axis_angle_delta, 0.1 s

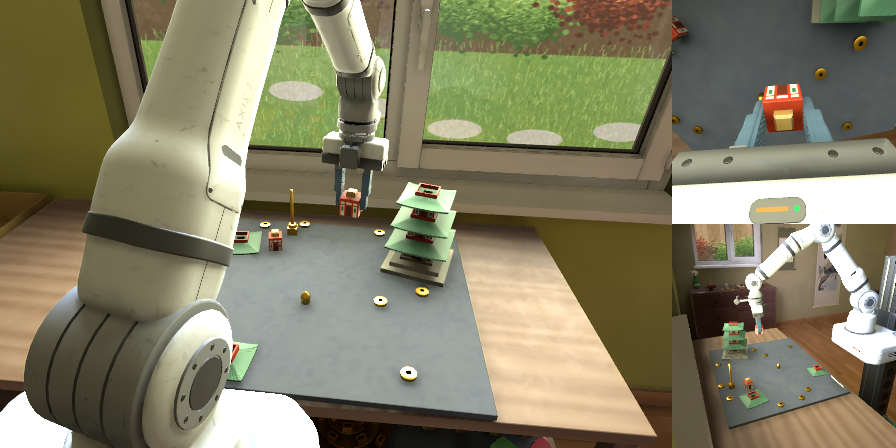R 579 -131 212, -8 2 -100, -21 -98 -1, 37. Base. Camera -159 -167 600, 86 7 -51, 10 -99 2

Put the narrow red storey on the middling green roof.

position: 2.8 -4.5 1.5; rotation: -0.57 -0.08 -0.82 1.2; gripper: 3.1
base: 0.0 0.0 0.0
